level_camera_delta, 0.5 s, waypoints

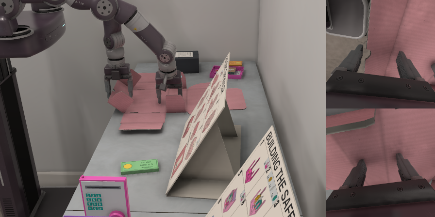R -9 648 1494, 1 95 31, -100 0 4, 70. L -208 630 1523, 0 100 0, 100 0 -6, 78. Base. Camera 666, -2 42 91, 100 5 0

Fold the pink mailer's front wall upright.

R500506501500500499499 L527494498498500497500
